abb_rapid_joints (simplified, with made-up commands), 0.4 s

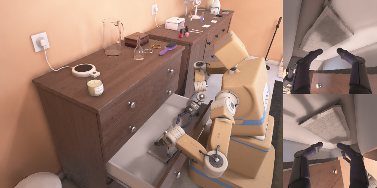R joints 105 -9 -105 108 -42 -45 42, 362 163 101, 29 65 -70, -84 53 14, 38, tips 0 -28 146, 0 27 147. L joints -15 65 44 126 -71 5 -32, 372 381 103, 36 -48 -80, 77 63 -3, 38, tips 0 27 146, 0 -28 147. Torso joints 16. Camera 28 1172 1020, 45 -70 -55, -84 -54 1
T_ROB_R: MoveAbsJ [105.0,-9.1,-104.6,107.8,-42.0,-45.0,42.1], v10, fine, tool0;
T_ROB_R: g_MoveTo 38.0;
T_ROB_R: Set_thumb [0.0,-27.7,146.2];
T_ROB_R: Set_index [0.0,26.9,146.5];
T_ROB_L: MoveAbsJ [-15.1,64.6,43.6,126.2,-71.1,5.5,-32.4], v10, fine, tool0;
T_ROB_L: g_MoveTo 38.1;
T_ROB_L: Set_thumb [0.0,27.2,146.3];
T_ROB_L: Set_index [0.0,-27.5,146.7];
Set_torso [16.4];

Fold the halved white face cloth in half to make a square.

T_ROB_R: MoveAbsJ [103.1,-8.4,-103.1,107.4,-42.9,-45.2,40.5], v30, fine, tool0;
T_ROB_R: g_MoveTo 38.4;
T_ROB_R: Set_thumb [0.0,-27.8,146.4];
T_ROB_R: Set_index [0.0,27.2,146.6];
T_ROB_L: MoveAbsJ [-14.6,64.8,42.8,125.7,-71.3,5.5,-32.3], v30, fine, tool0;
T_ROB_L: g_MoveTo 38.6;
T_ROB_L: Set_index [0.0,-27.7,146.6];
Set_torso [21.7];
